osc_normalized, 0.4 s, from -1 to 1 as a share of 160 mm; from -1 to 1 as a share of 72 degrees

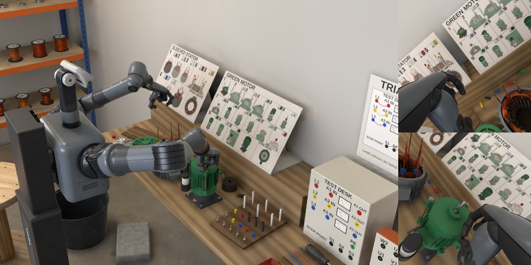R 524 -170 190, 0 -1 -100, 93 37 0, 0, tips 18 35 108, 25 55 109, 6 45 63, -14 43 56. L 546 260 289, -1 0 -100, -99 -11 1, 28, tips 17 -16 108, 27 -78 109, 6 -44 75, -13 -40 66. Base. Camera -403 -1595 1292, 46 74 -48, 85 -53 0

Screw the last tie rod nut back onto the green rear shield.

[-0.003, 0.018, -0.005, 0.000, 0.000, -0.182, 1.00, 0.000, 0.000, 0.000, 0.000, 0.000, 0.000, 0.000, 0.000, 0.000, 0.000, 0.000, 0.000, 0.000, 0.000, 0.000, 0.000, 0.000, 0.000, 0.41, 0.000, 0.000, 0.000, 0.000, 0.000, 0.000, 0.000, 0.000, 0.000, 0.000, 0.000, 0.000, 0.000, 0.000, 0.000]
